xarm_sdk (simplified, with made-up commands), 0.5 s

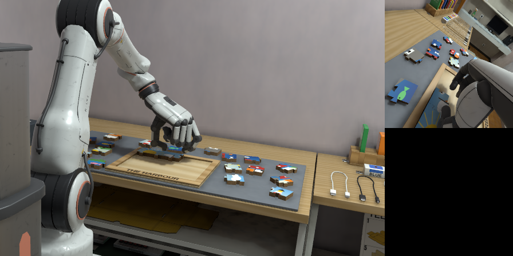R 618 -49 39, 3 -1 -100, 0 -100 1, 28, tips 23 32 155, 24 101 157, 9 62 105, -14 57 90, -30 56 83. Base. Camera -592 -445 434, 93 27 -24, 29 -95 8
arm.set_servo_cartesian([618.1, -49.0, 39.4, 179.2, -1.5, 0.0])
arm.set_gripper_position(173)
arm.move_thumb(23.4, 32.3, 155.1)
arm.move_index(23.6, 101.0, 156.6)
arm.move_middle(9.1, 61.7, 104.7)
arm.move_ring(-13.7, 57.2, 89.9)
arm.move_little(-30.4, 55.8, 82.7)
base.move(0.0, 0.0, 0.0)

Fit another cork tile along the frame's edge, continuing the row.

arm.set_servo_cartesian([573.5, -152.8, 45.3, 179.0, -0.8, 7.4])
arm.set_gripper_position(174)
arm.move_thumb(23.0, 32.0, 155.0)
arm.move_index(23.6, 101.1, 156.5)
arm.move_middle(9.1, 61.7, 105.2)
arm.move_ring(-13.7, 57.2, 93.9)
arm.move_little(-29.4, 55.3, 84.2)
base.move(0.0, -0.1, 0.0)
